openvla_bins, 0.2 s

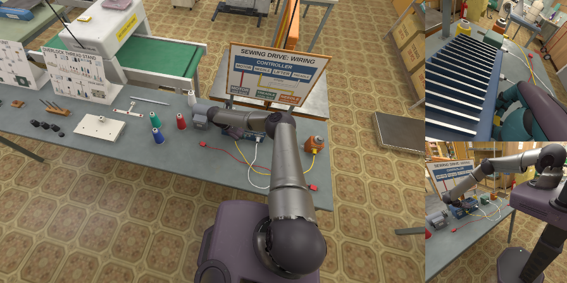R 141 -37 1055, 11 33 94, 91 34 -23, 12, tips 12 32 123, 24 58 126, 6 61 124, -10 43 56, -22 42 51. Base. Camera 952, 0 -50 -86

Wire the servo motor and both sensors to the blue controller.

128 128 128 128 128 128 0 124 114 134 130 136 132 128 134 130 128 128 128 128 128 128 128 128 128
